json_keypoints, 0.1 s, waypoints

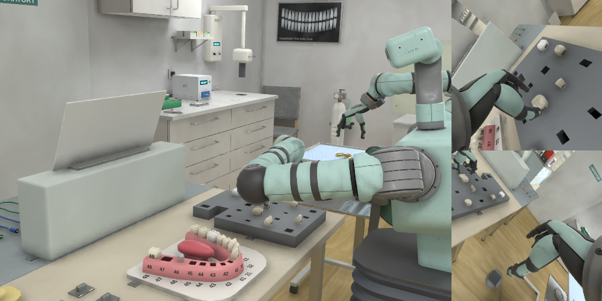R 350 -370 246, -1 -1 -100, 99 11 -1, 48, tips 13 -2 104, 13 80 105, 5 37 62. L 512 -7 78, 0 0 -100, -100 2 0, 26, tips 13 -13 104, 13 -66 105, 5 -36 62. Base. Camera -104 1231 556, 50 -84 -23, -86 -52 2
{"right": {"points": [351.1, -368.9, 365.7, 316.1, -373.5, 246.0, 383.8, -365.8, 245.3], "thumb": [12.9, -2.3, 104.1], "index": [12.9, 80.4, 105.3], "middle": [5.2, 36.5, 62.1]}, "left": {"points": [511.9, -7.5, 198.5, 488.9, -6.7, 78.5, 534.7, -7.7, 78.4], "thumb": [12.8, -12.9, 104.2], "index": [12.9, -66.2, 104.9], "middle": [5.3, -36.5, 61.9]}, "base": [0.0, 0.0, 0.000]}

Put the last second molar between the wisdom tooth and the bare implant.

{"right": {"points": [351.3, -368.2, 365.7, 316.3, -373.0, 246.1, 383.9, -365.4, 245.3], "thumb": [12.9, -2.2, 104.2], "index": [13.0, 80.5, 105.3], "middle": [4.8, 36.7, 61.6]}, "left": {"points": [511.7, -6.7, 182.9, 488.6, -5.6, 62.9, 534.5, -7.2, 62.8], "thumb": [12.9, -13.1, 104.2], "index": [12.9, -65.4, 104.9], "middle": [5.3, -36.2, 61.4]}, "base": [0.1, -0.9, 0.000]}
